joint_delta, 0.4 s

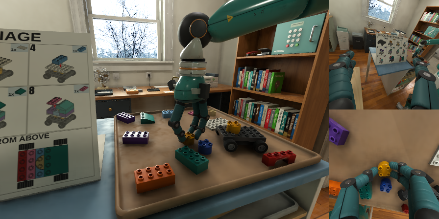R joints 73 91 -75 119 -89 72 -38, 374 -354 910, 1 1 -100, -12 -99 -1, 23, tips 0 -22 144, 12 18 146, -12 19 146. L joints 19 63 43 88 -59 88 -121, 421 456 1198, 58 -79 -19, -76 -61 22, 126, tips 0 75 145, 12 -74 147, -12 -74 147. Torso joints 481. Base. Head -45 17. Camera 174 -66 1082, 67 -68 -29, -71 -70 0

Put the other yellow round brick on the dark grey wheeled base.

R513526515512527520468485t500513495i500490497m500489497 L499500501500500500500500 B500500500
